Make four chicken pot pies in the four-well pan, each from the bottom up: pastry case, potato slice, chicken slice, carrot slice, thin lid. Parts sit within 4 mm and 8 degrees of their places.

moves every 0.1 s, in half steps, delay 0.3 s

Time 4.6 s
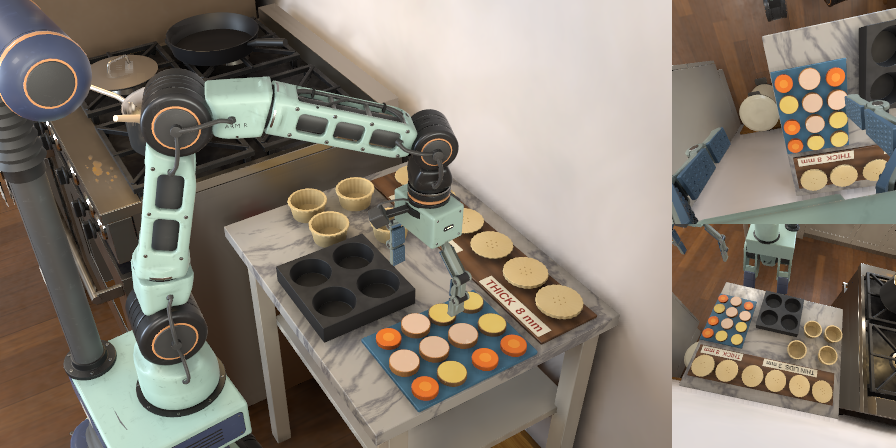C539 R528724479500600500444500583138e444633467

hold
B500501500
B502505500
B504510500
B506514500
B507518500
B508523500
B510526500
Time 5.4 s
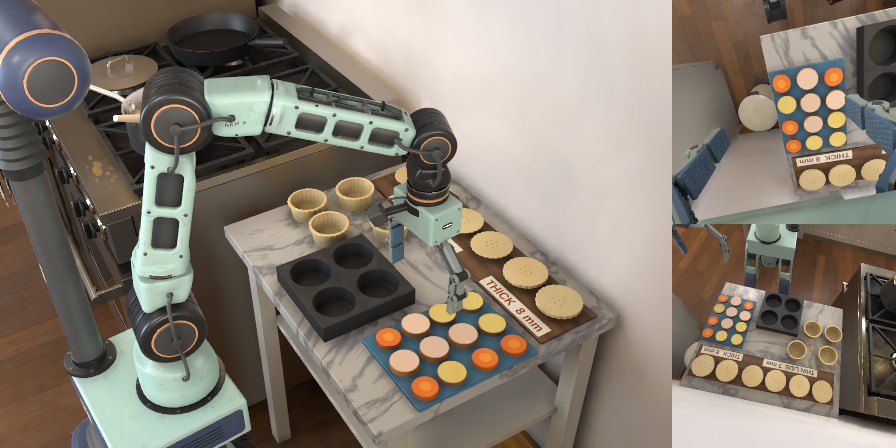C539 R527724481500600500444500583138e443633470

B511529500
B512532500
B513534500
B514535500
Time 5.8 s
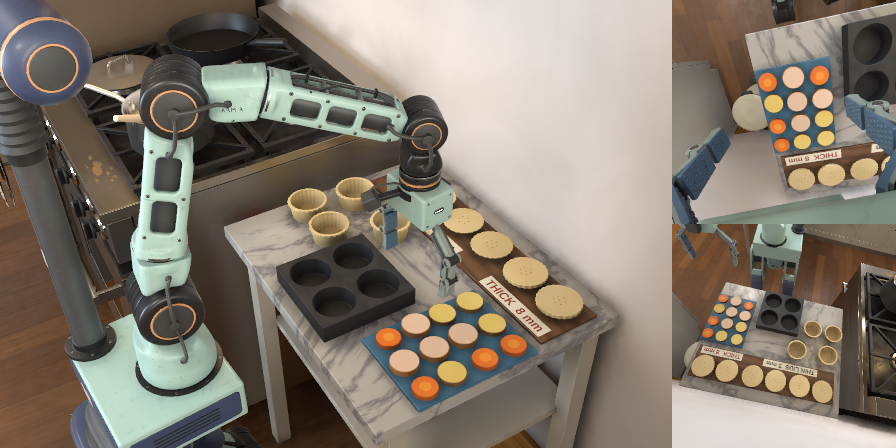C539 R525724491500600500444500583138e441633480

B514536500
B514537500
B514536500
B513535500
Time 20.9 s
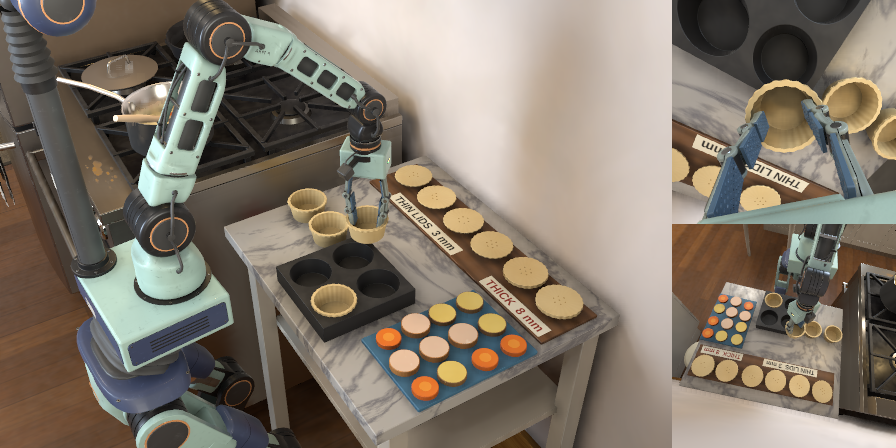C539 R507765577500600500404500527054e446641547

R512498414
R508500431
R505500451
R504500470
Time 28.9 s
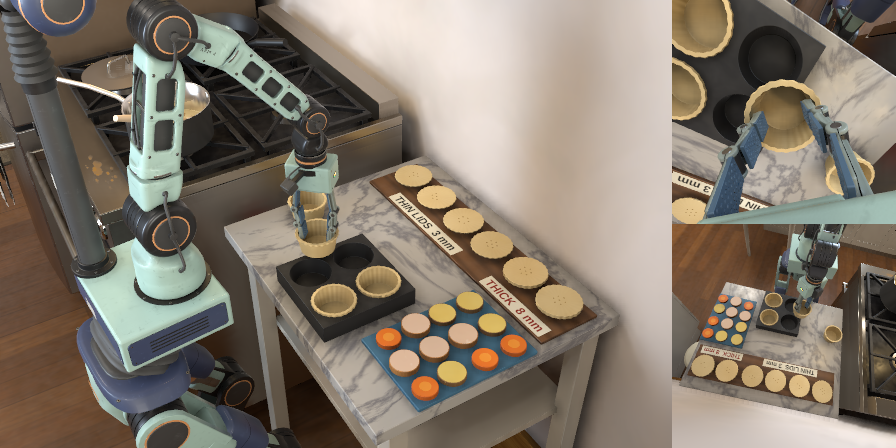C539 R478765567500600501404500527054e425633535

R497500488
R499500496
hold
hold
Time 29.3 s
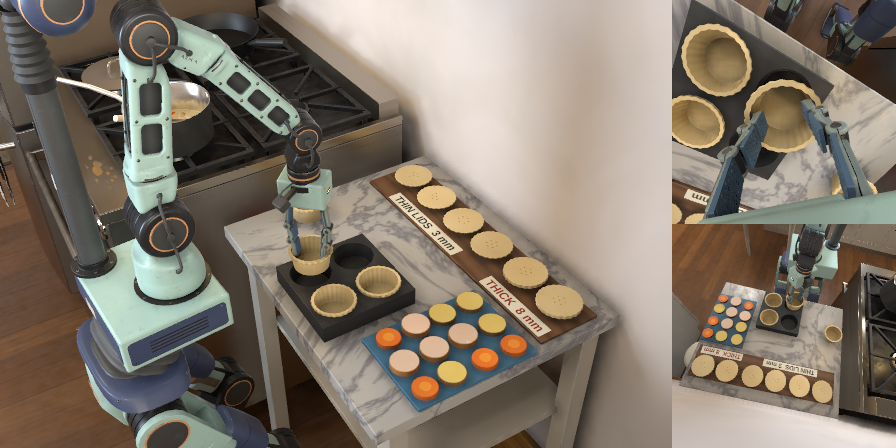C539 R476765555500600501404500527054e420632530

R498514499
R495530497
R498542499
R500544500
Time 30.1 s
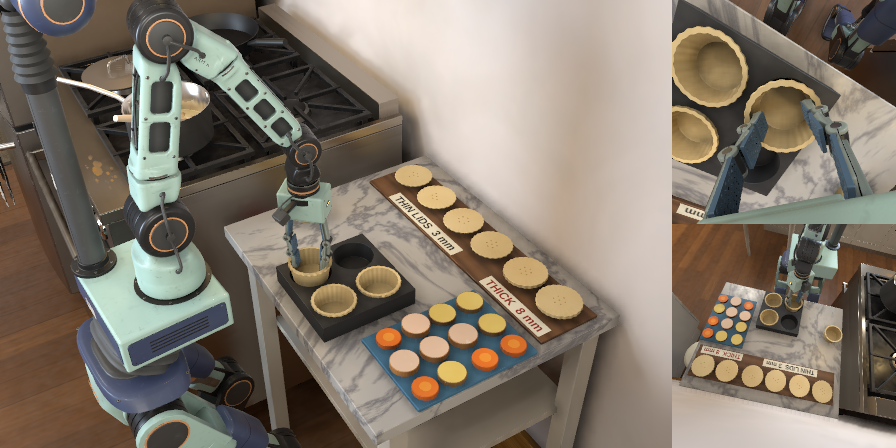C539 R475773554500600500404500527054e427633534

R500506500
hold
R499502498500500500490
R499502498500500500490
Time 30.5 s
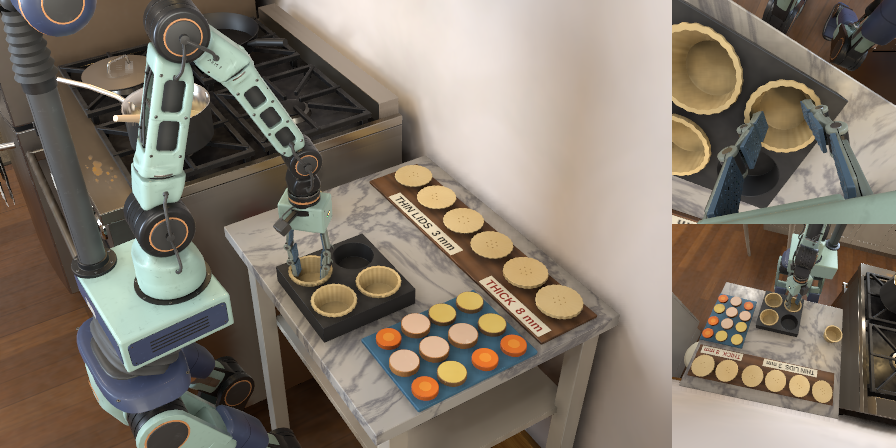C539 R475778555500600500404500527054e432634537

R500500500500500500490
R500500500500500500492
R500500500
hold
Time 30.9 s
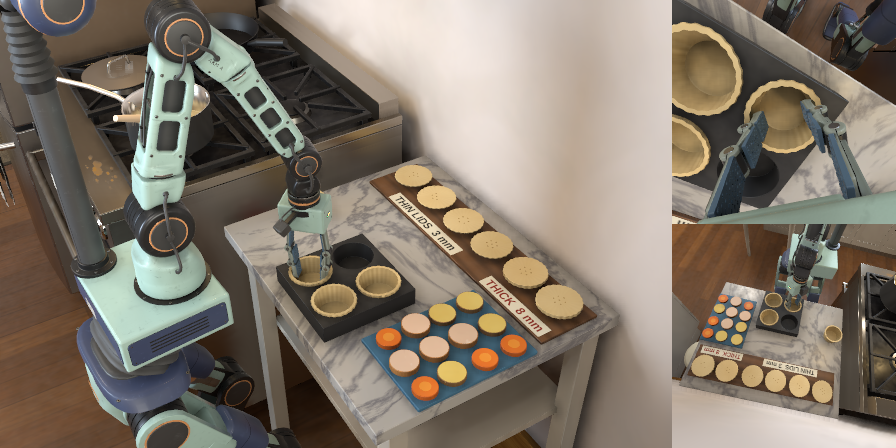C539 R475779554500600500404500527048e432634537

hold
hold
R500488500
R500472500
R500458500
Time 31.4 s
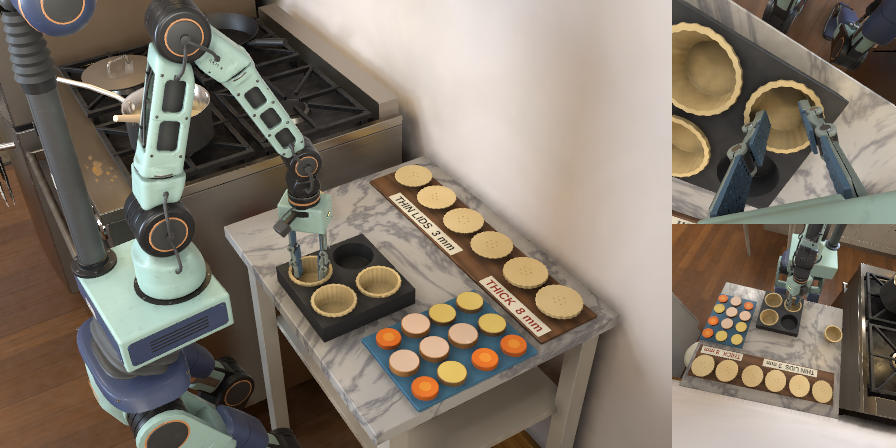C539 R475779554500600500404500527040e432634537

R501456502
R500470506
R500486515
R498496532
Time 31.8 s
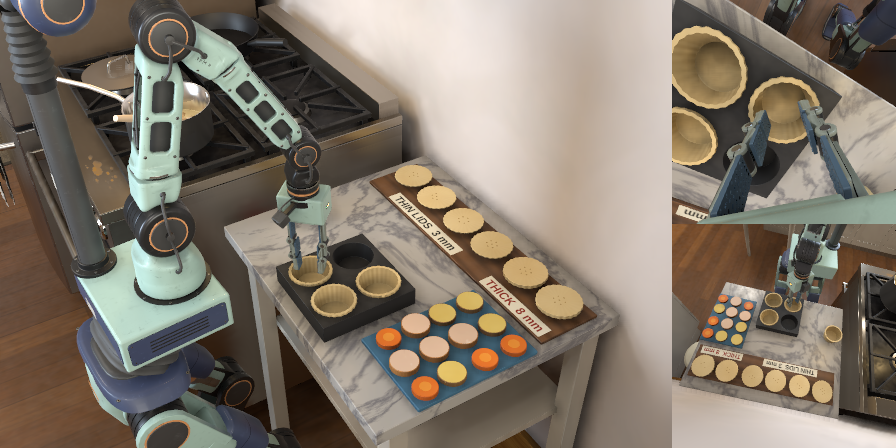C539 R475772554500600500404500527040e427633534

R496500553
R496502578
R495502595
R493500603
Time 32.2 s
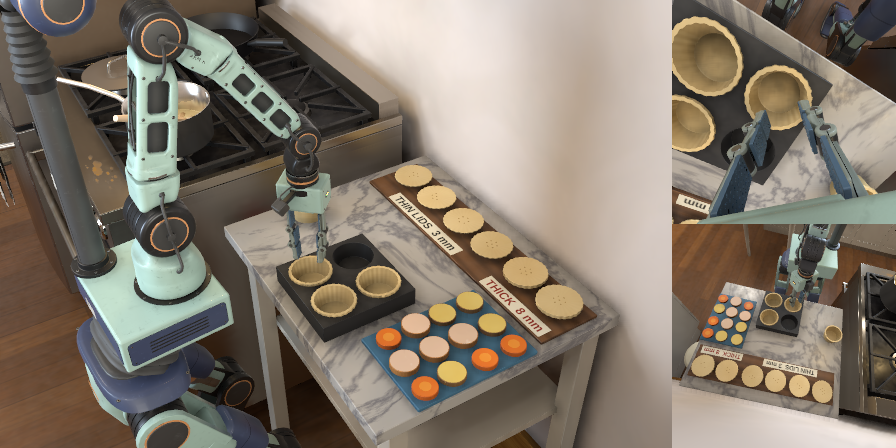C539 R475769559500600500404500527040e424632533

R491500604
R493500605
R494500609
R494500607
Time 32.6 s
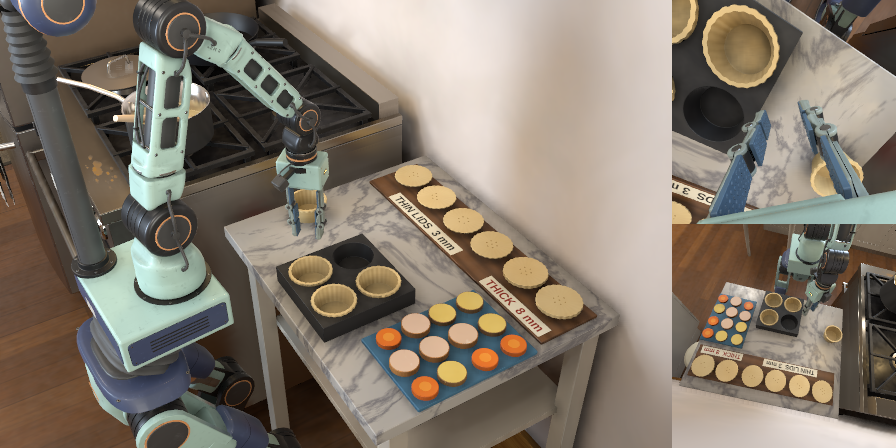C539 R474769580500600499404500527040e428634540

R492500602
R494500591
R495502574
R499500548
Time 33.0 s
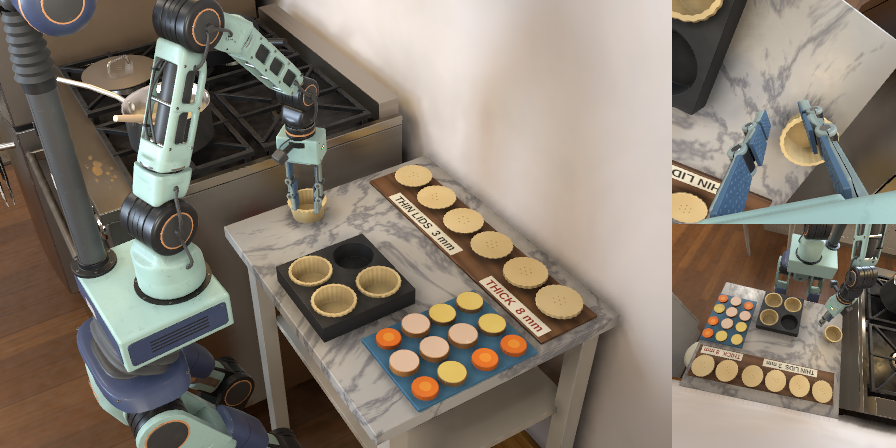C539 R472769604500600499404500527040e434638552

R499500527
R499500513
hold
hold
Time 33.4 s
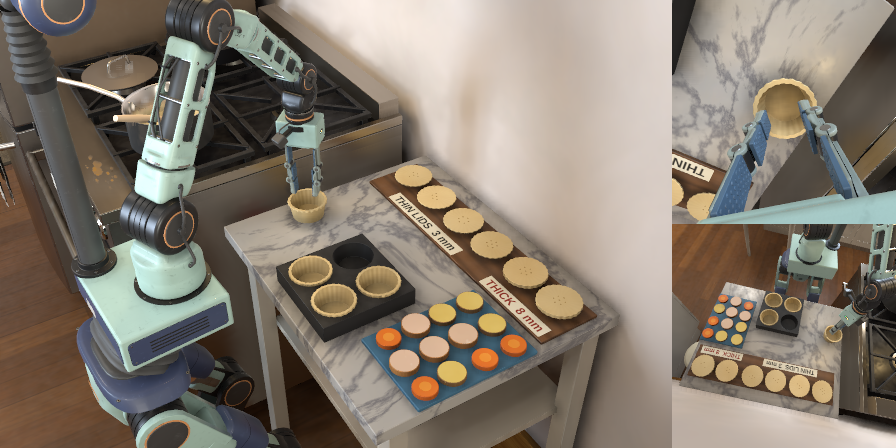C539 R471769618500600500404500527040e437642561

hold
hold
R502510499
R504520499
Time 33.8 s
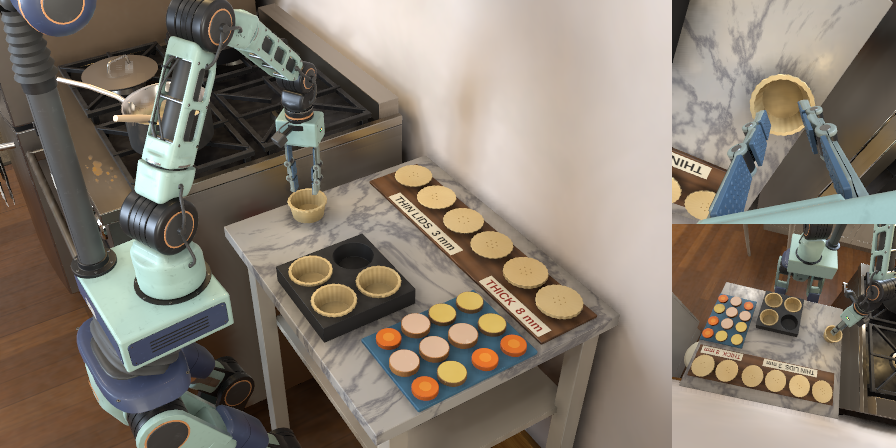C539 R471769619500600500404500527040e437642562

R503530497
R501536498
R500532500
R500526500
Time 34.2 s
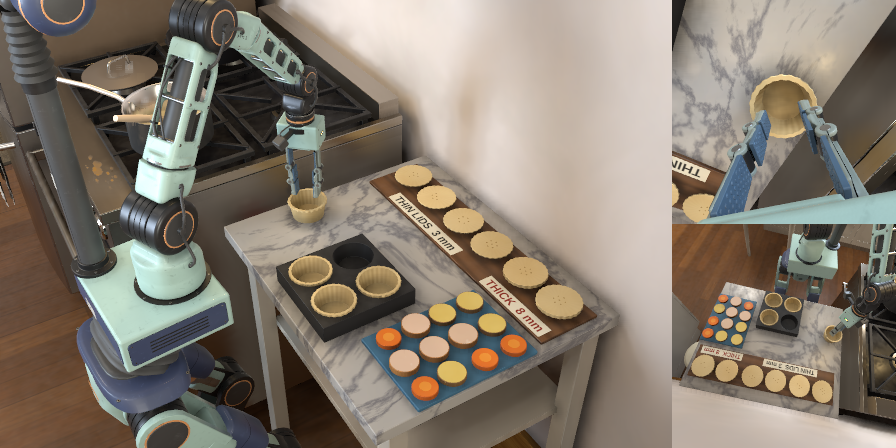C539 R472773619500600500404500527040e438644563

R500518500
R500510500500500500516
hold
hold
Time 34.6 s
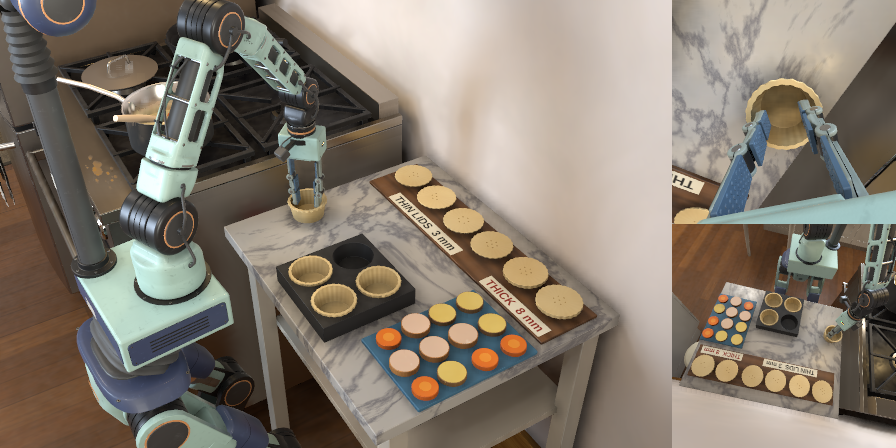C539 R472779619500600500404500527040e441646566

R500500500
hold
hold
R500486500
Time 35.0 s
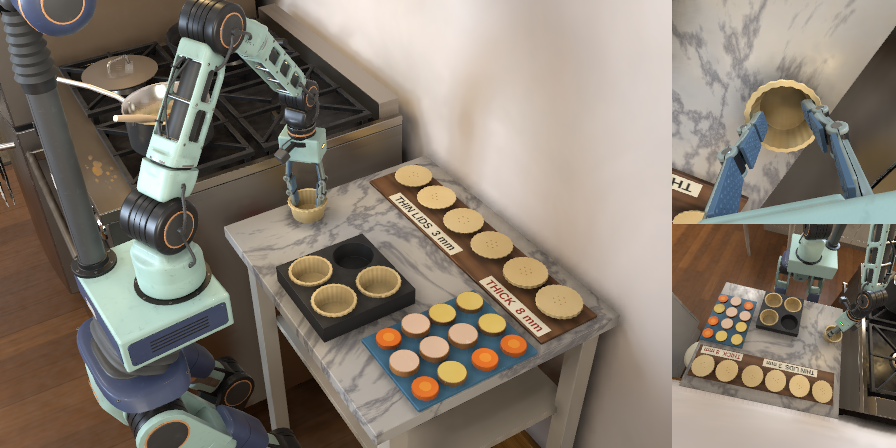C539 R472779619500600500404500527054e441646567

R499470498
R504450491
R511438478
R522446459
R531466440
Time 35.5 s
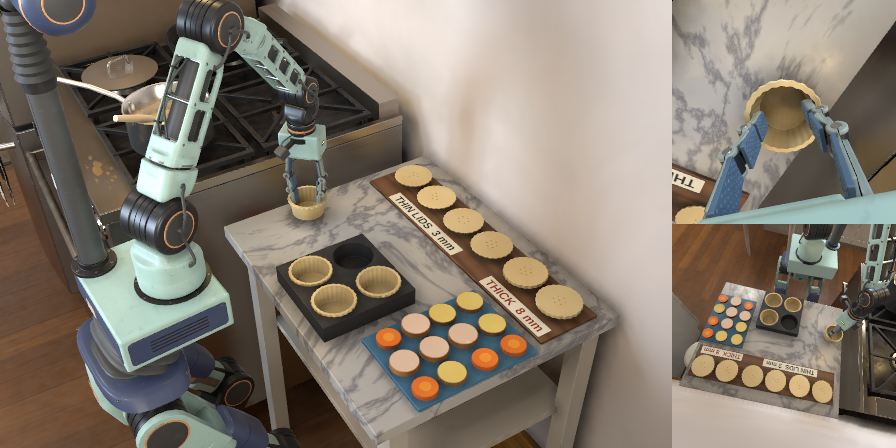C539 R472776619500600500404500527054e440645565

R541484423
R548494408
R549500404
R549500404
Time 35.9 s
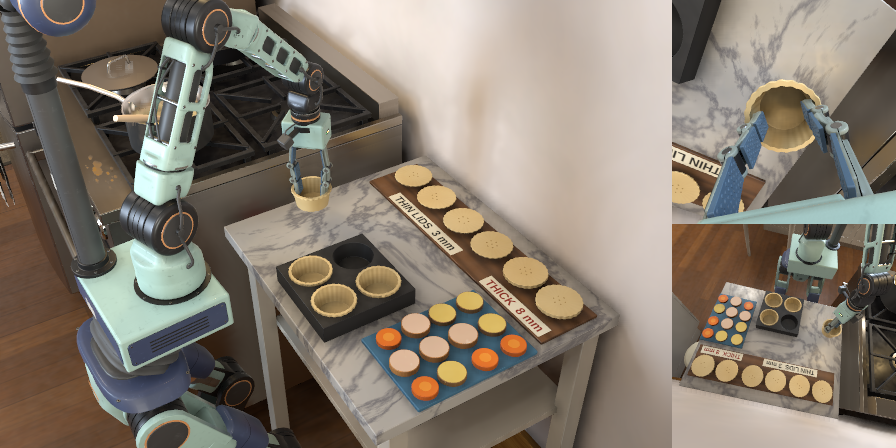C539 R477765608500600500404500527054e436639553

R550500401
R549500404
R541500416
R536500432
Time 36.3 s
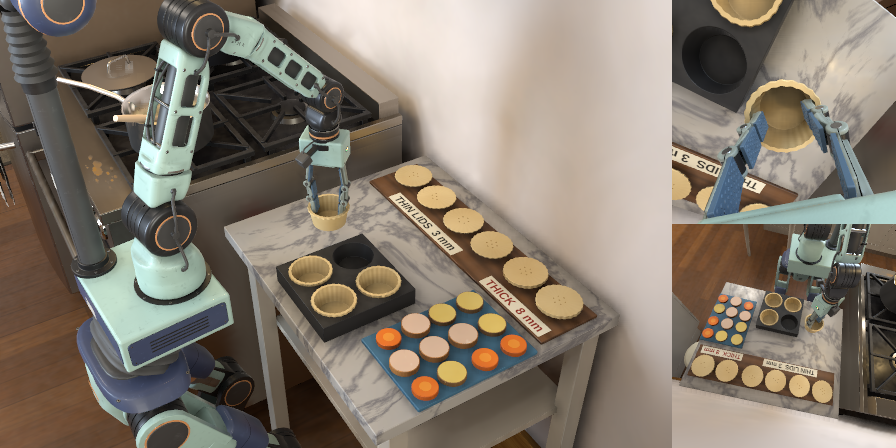C539 R488765587500600501404500527054e437637544

R523500454
R513500472
R507500488
R503500497
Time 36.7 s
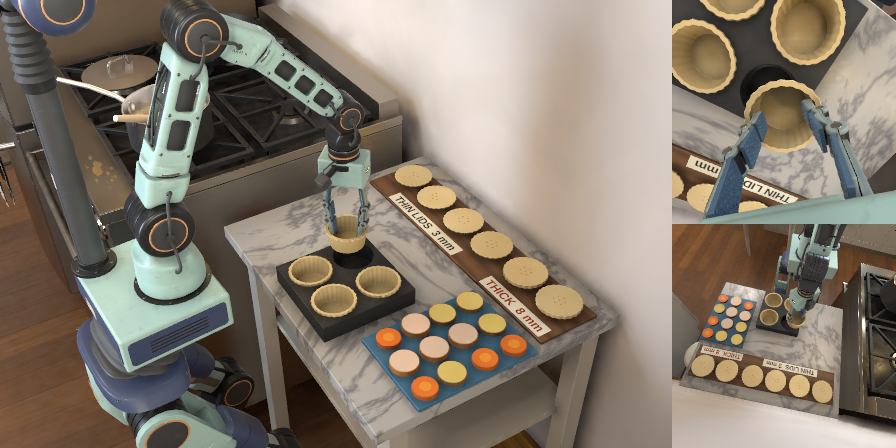C539 R496765571500600501404499527054e438637541

hold
hold
R498514501
R498530501
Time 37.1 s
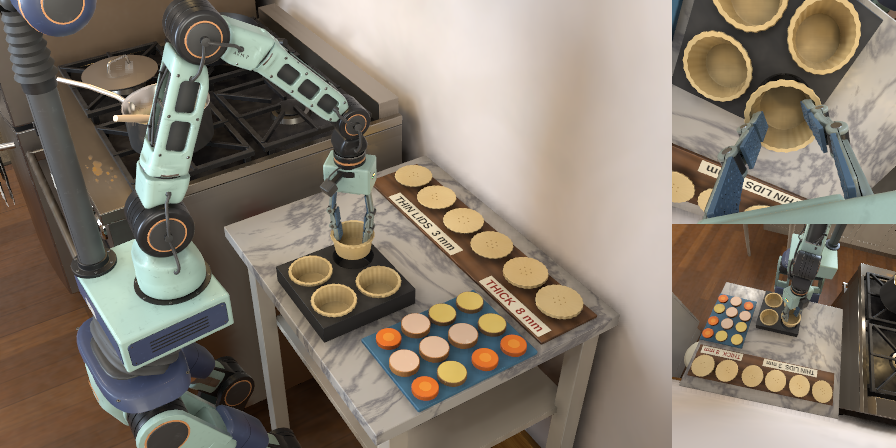C539 R498765567500600500404500527054e439637540

R500542500
R500544500
R499540498
R500530500
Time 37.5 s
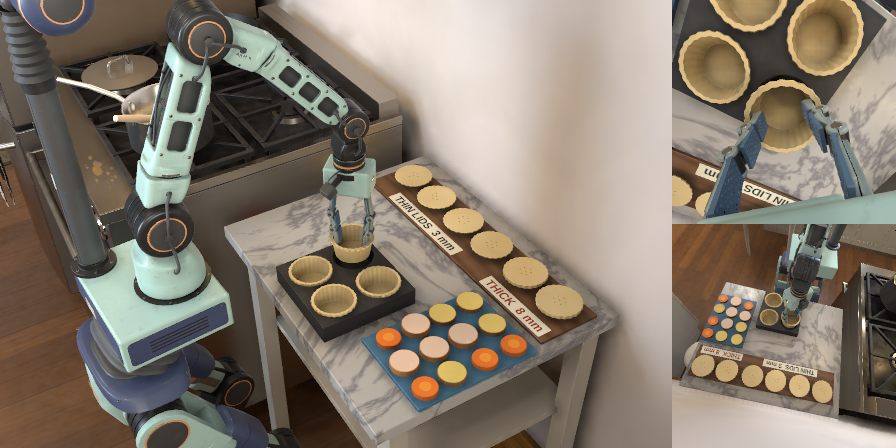C539 R498769567500600500404500527054e442638541

R500520500e510506514
R500512500
R500506500
hold
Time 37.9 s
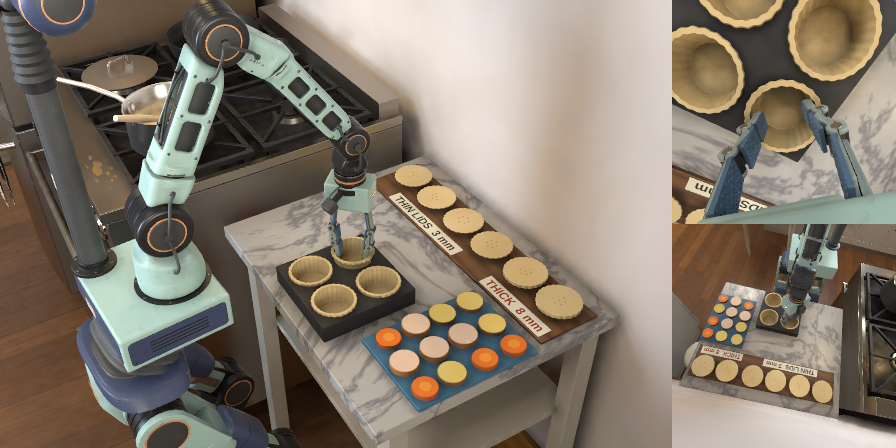C539 R498777567500600500404500527054e446640543

R500500500500500500490
R500500500500500500490
R500502500500500500490
R500502500500500500493
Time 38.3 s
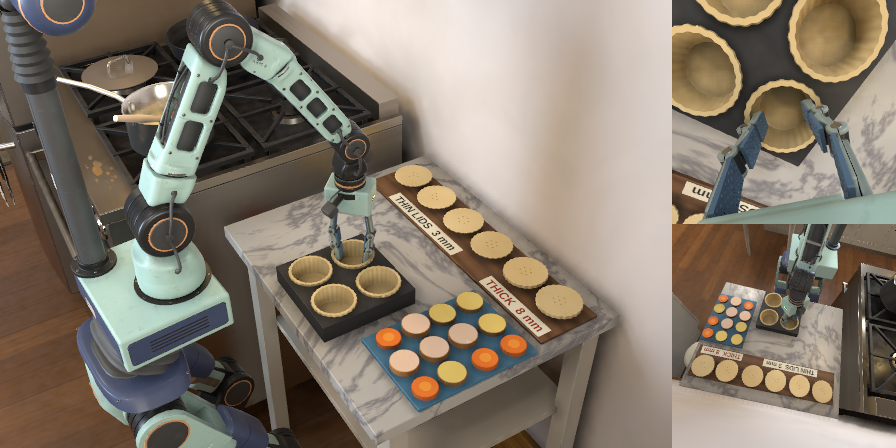C539 R498778567500600500404500527054e447641545

hold
hold
hold
hold
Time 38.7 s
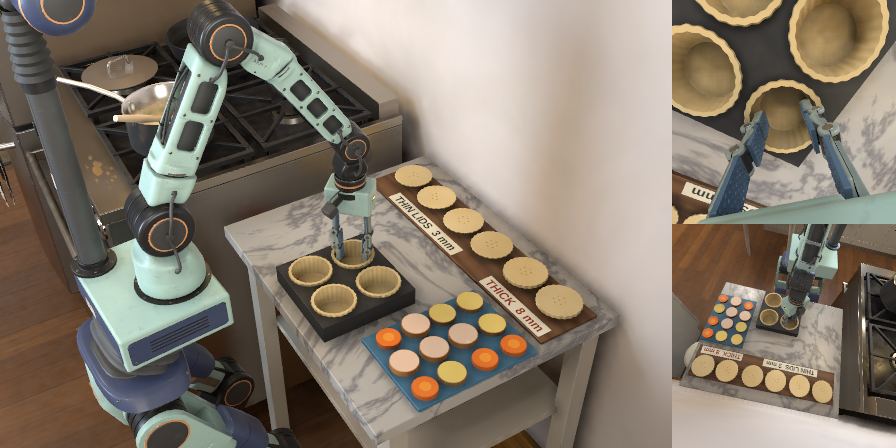C539 R498779567500600500404500527040e447641545

R500486500
R500472500500500500524
R501466498
R503468497500504500500
R512480491500510500500
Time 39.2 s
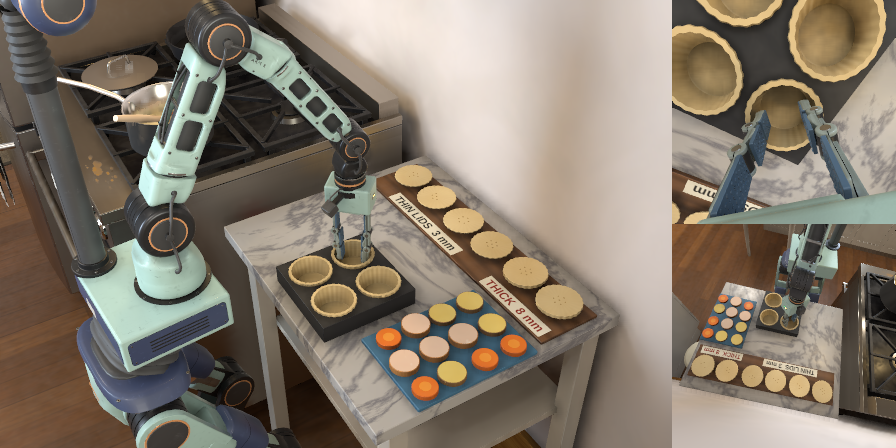C539 R498777567500600500404500527041e447640545

R518494483500518500500
R529500476500528500500
R535500470500534500500
R536502465500536500500
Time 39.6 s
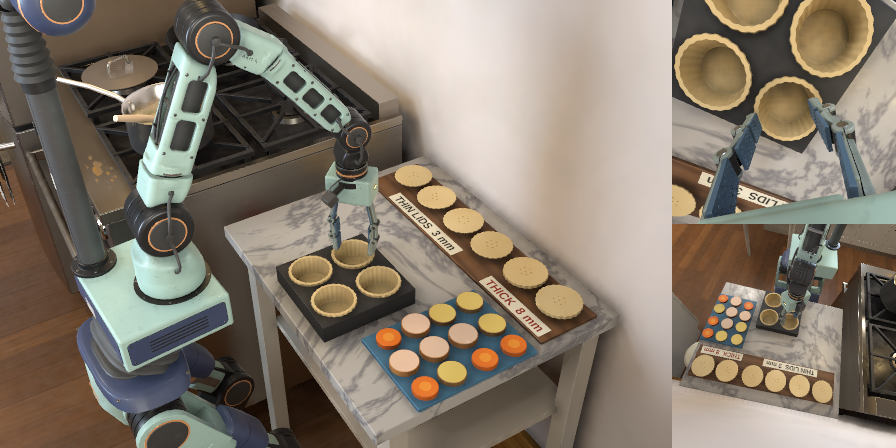C539 R500771565500600500406500534064e443638542

R538500465500536500500
R537500467500536500500
R539500467500536500500
R538500465500536500500
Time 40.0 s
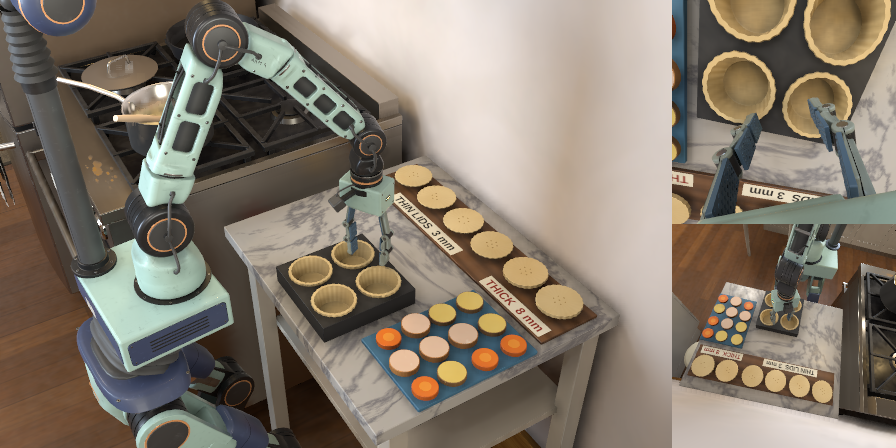C539 R507771559500600500416499555064e446640542

R536500465498536499500
R537500467498536499500
R539500467500536500500
R538502465500538500500
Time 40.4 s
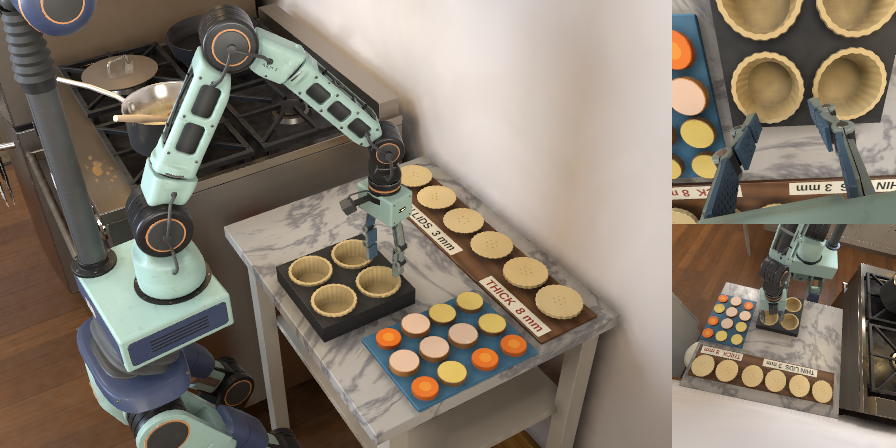C539 R515771551500600501435499576064e451642542

R537500467499536498500
R537500467499536498500
R539500467500536500500
R538500465500536500500
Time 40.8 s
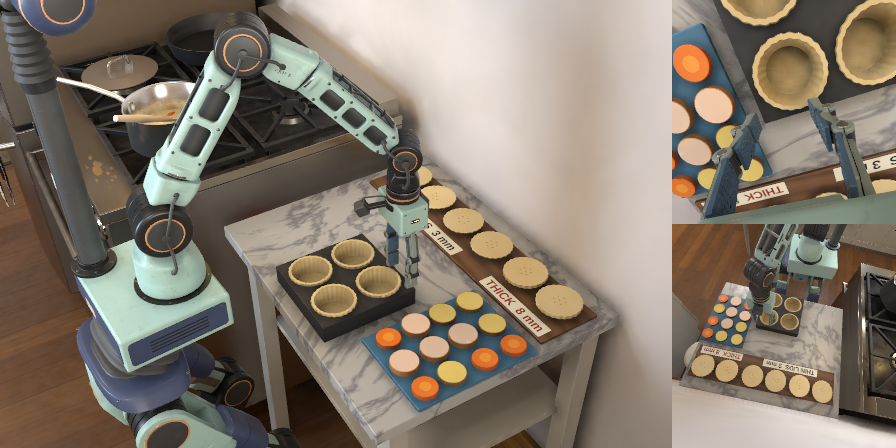C539 R524771544500600500459500591064e456645542

R537500467500536500500
R536500465499536498500
R537504467499536498500
R533510470500534500500
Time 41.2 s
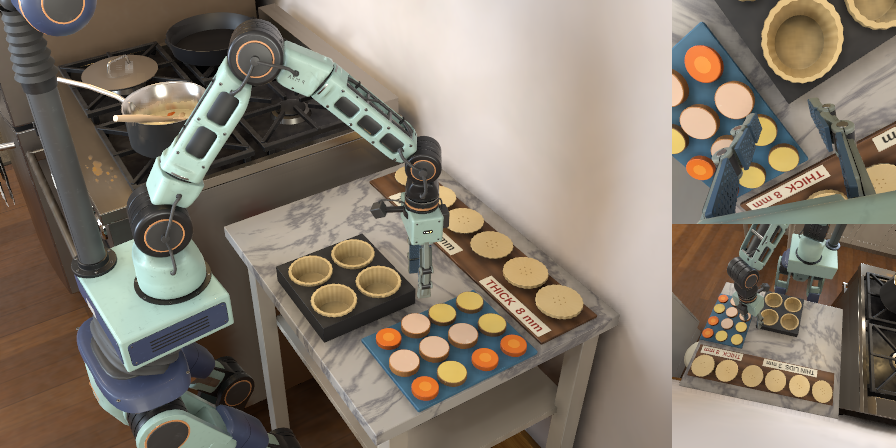C539 R532771537500600500486500599064e462648542

R532520473500530500500
R523524477500522500500
R513520486499512498500
R505512496
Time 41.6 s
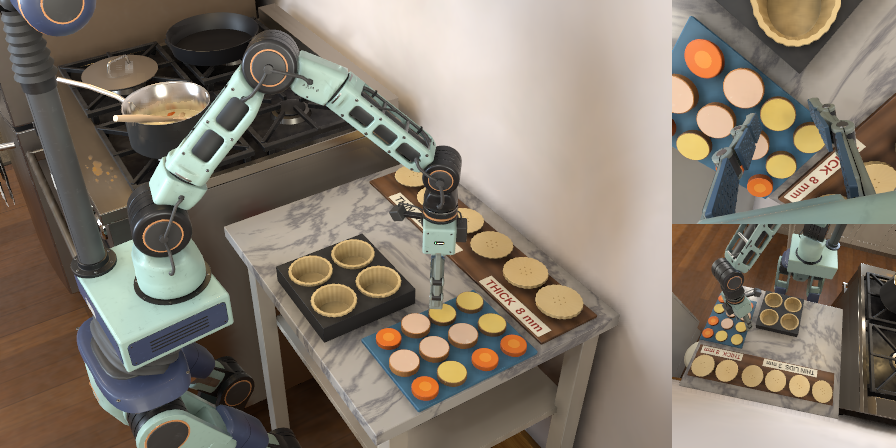C539 R541773529500600500516500599064e470654542

R502504499
R500500500500500500500
hold
R500502500
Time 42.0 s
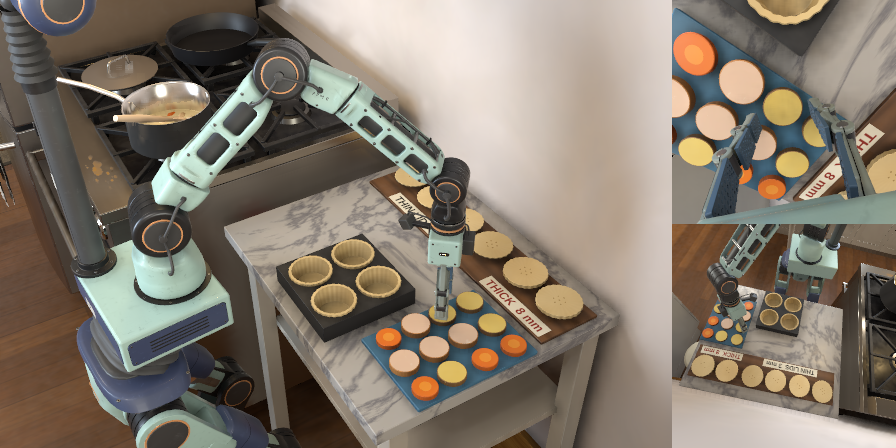C539 R543776527500600500521500598064e472656541

R498510499
R496520499
R498526499
R499526498
R500520500
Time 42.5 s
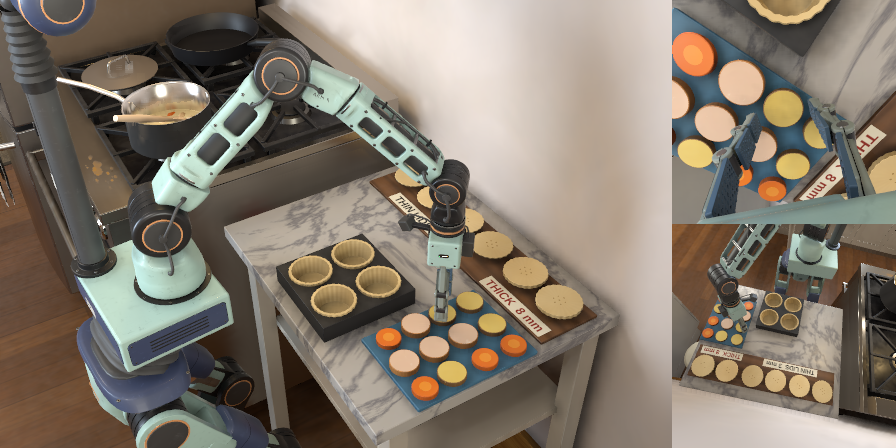C539 R542778527500600500521500598064e472657541

R500512500
R500504500
hold
R500500500500500500486
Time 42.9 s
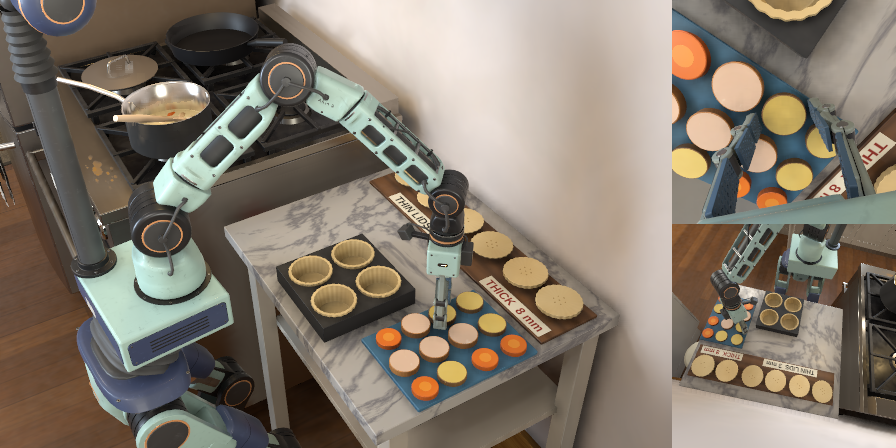C539 R542783527500600500521500598064e475659541

hold
hold
hold
R500500500500500500494
hold
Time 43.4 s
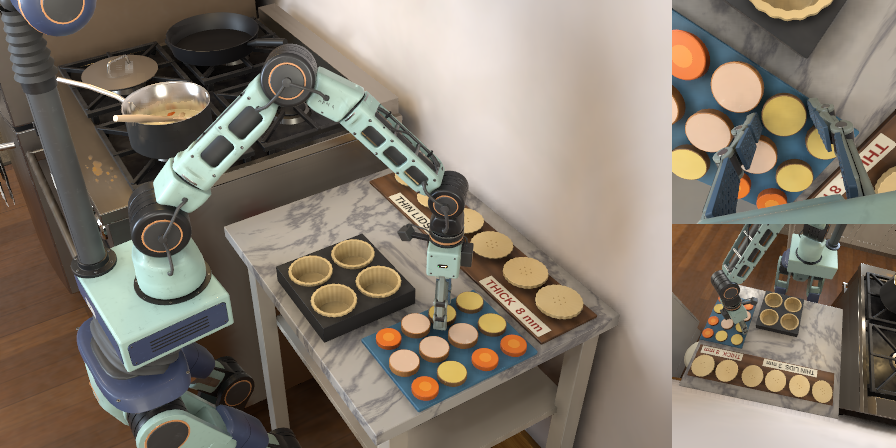C539 R542783527500600500521500598059e475659541

hold
hold
R500486500
R500472500
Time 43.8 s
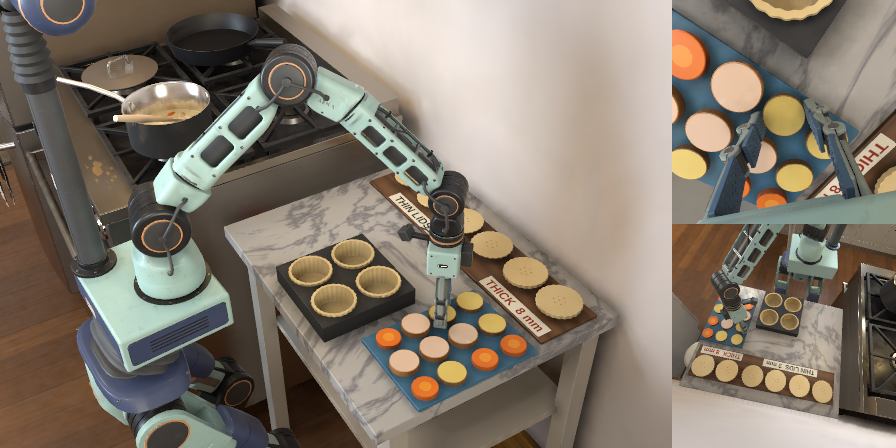C539 R542783527500600500521500598052e475659541

R498452501
R496442501
R485450506
R469470515
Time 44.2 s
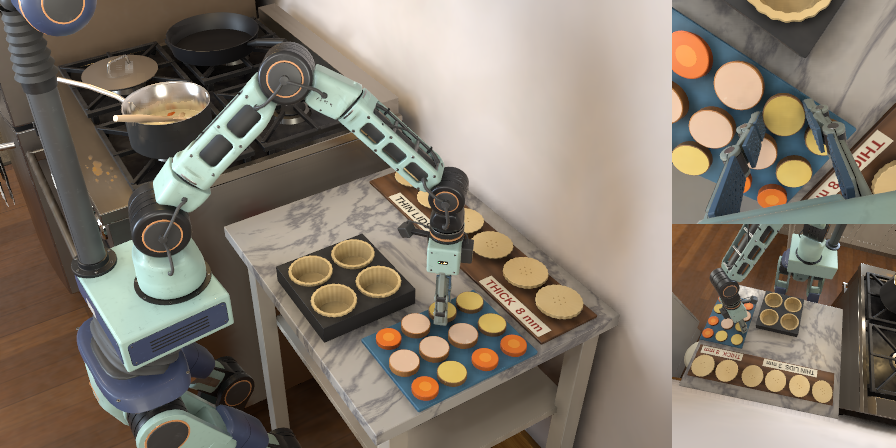C539 R542780527500600500521500598052e473658541

R446488523500502500500
R427496528
R412500534501502502500
R405500540501502502500
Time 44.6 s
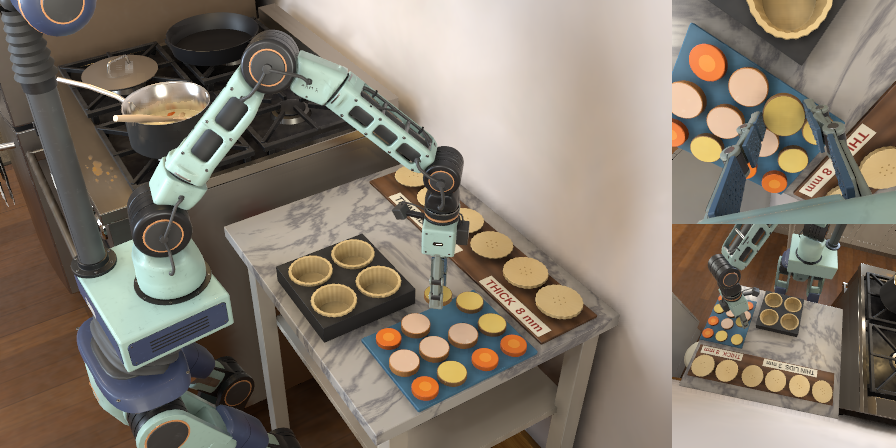C539 R539770528500600500521500598052e466652541

R401500541
R399498540499502502500
R401498539501504502500
R399500542501504502500
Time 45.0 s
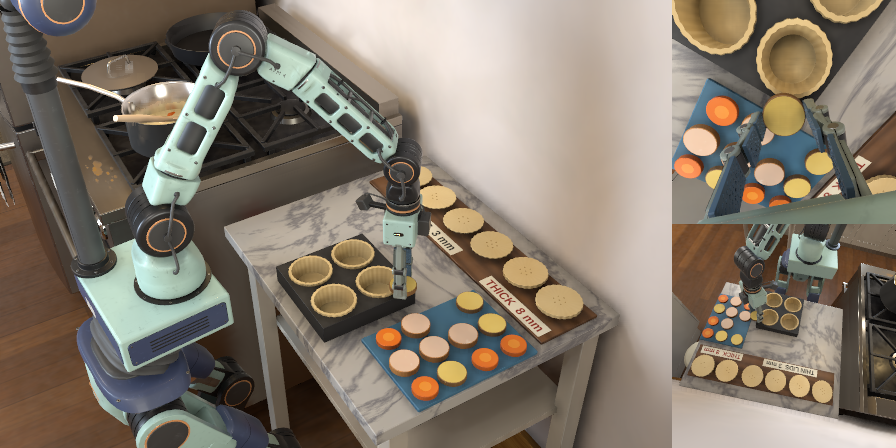C539 R517770537501600500523500597052e449641542

R401500541
R405500540501502502500
R414500534
R431500527
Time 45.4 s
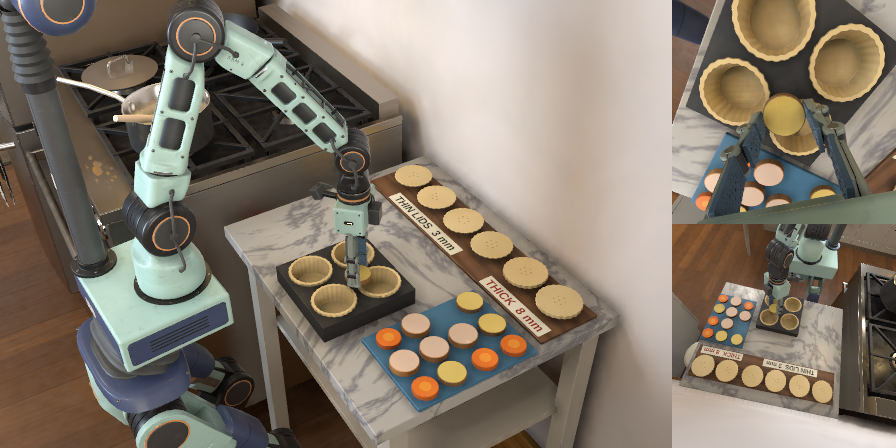C539 R497770545501600500525500597052e437636540

R453498519501502502500
R472498512
R487500506
hold
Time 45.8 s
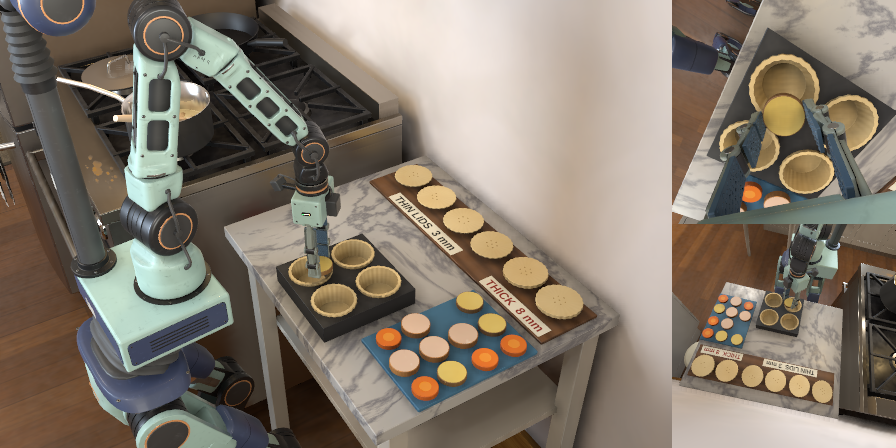C539 R477770553501600500526500597052e423632534

hold
hold
R501508502
R501516504
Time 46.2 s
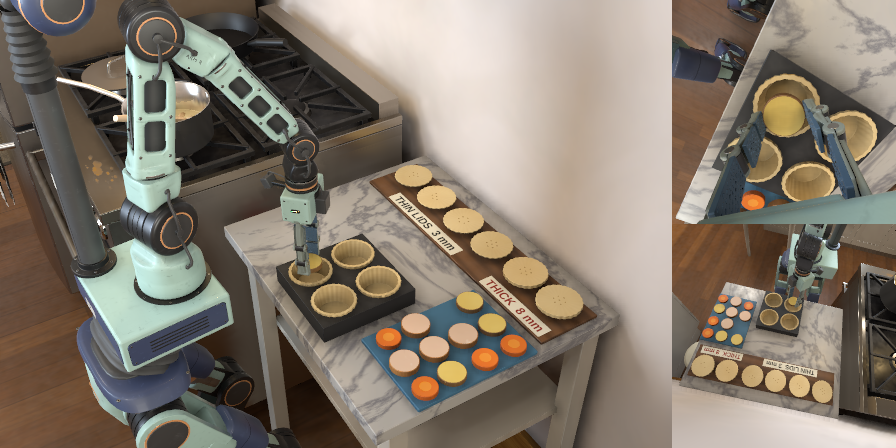C539 R475770554500600500526500596052e423632534

R501520504
R501518504
R501512502
R500508500500500500510
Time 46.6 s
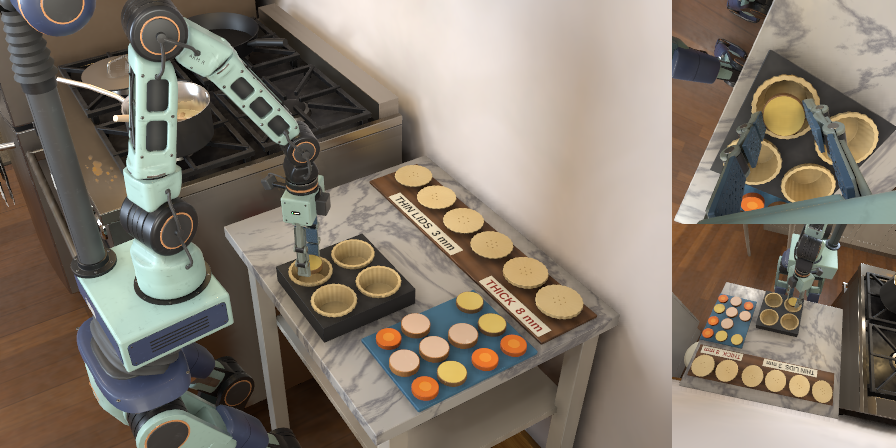C539 R475772554500600500526500596052e425633536

R500504500500500500506
hold
hold
hold
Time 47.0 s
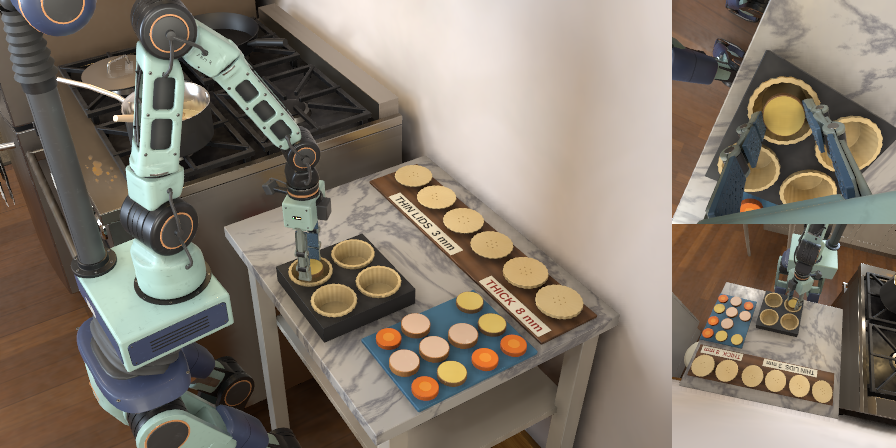C539 R475774555500600500527500596052e427633538

hold
R500488500
R504480499500500500506
R515482496
R533492491
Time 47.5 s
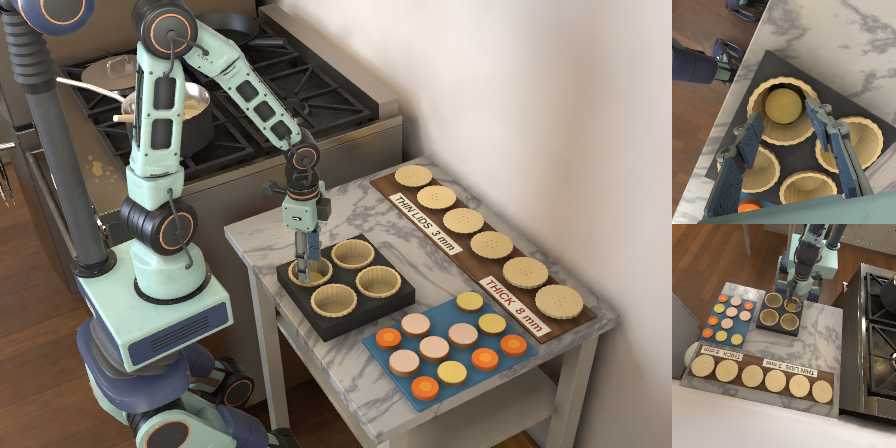C539 R475774555500600500527500596058e427633538

R556498487
R576500483
R592502479
R601502477
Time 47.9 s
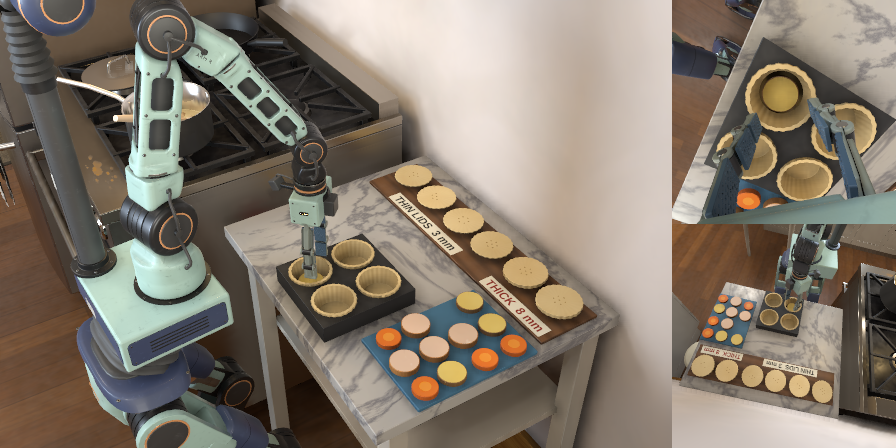C539 R480771553500600500526500596064e426633537

R607500475
R605500476e566532523
R605500476e568536521
R603502476
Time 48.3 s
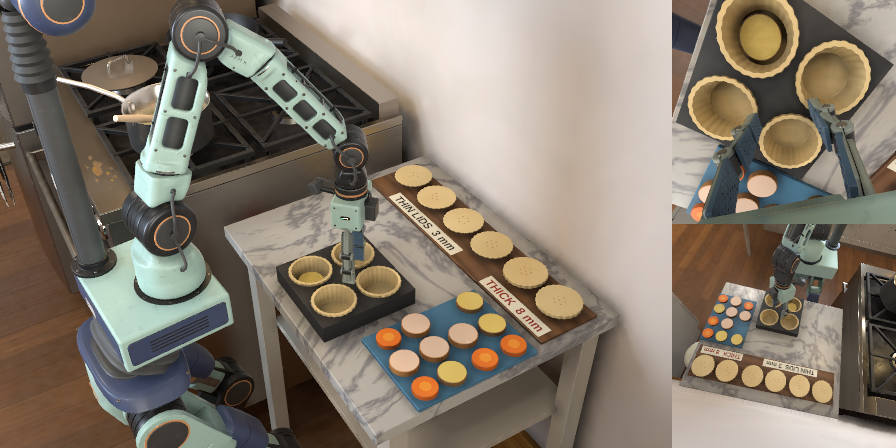C539 R501771549499600500527500596064e439637543

R605500474
R605500476
R604500478
R599502477
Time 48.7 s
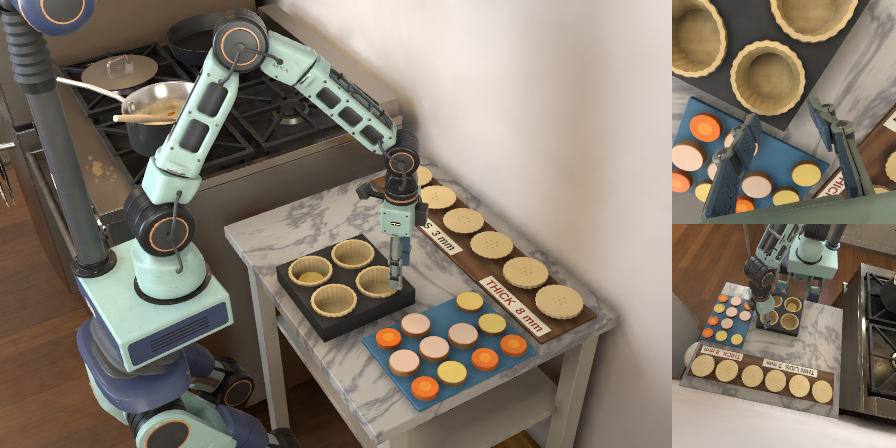C539 R525771543499600500527500596064e455645547

R590510480
R574520484
R551524488
R529520492
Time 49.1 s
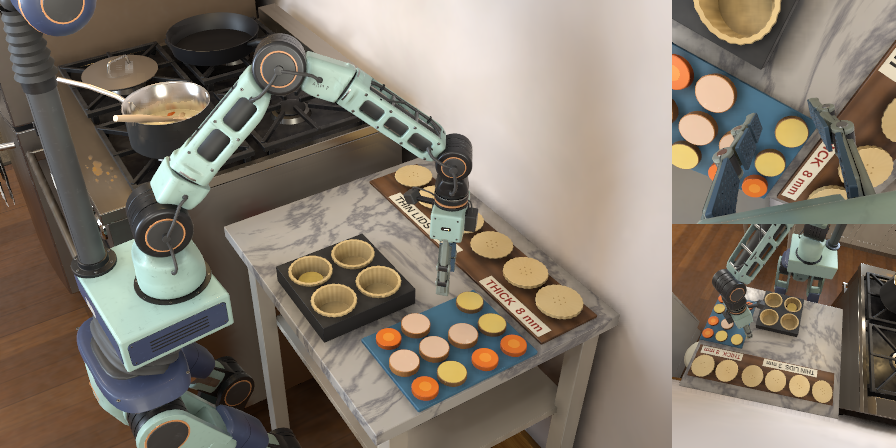C539 R547772538499600500527501596064e470656547

R512512499
hold
R500500500
hold
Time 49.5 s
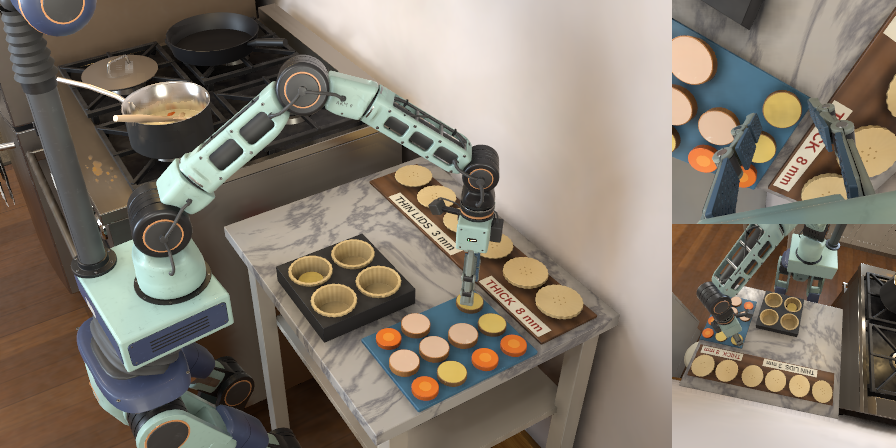C539 R557776536499600500527500596064e480666545

hold
R499510496
R498522494
R498528494
R499524498
